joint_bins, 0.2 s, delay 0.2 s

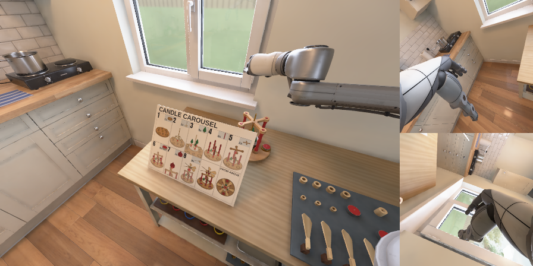R joints 69 88 -67 123 24 -36 3, 707 -333 1177, 86 -38 -35, 40 91 -1, 29, tips 13 19 134, 16 82 135, 7 47 80, -11 44 71. L joints 63 123 -38 129 99 -71 51, 455 481 1226, 0 -1 -100, -97 -26 0, 104, tips 9 10 133, 25 -112 135, 6 -113 135, -11 -113 131. Torso joints 680. Base. Camera 137 -13 1387, 74 -12 -66, -16 -99 0

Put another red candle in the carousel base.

120 134 150 130 164 91 181 70 128 128 128 128 128 128 128 128 128 128 128 128 128 128 128 128 128 129 128 255 128 128 128 128 128 128 128 128 128 128 128 128 129 128 128 128
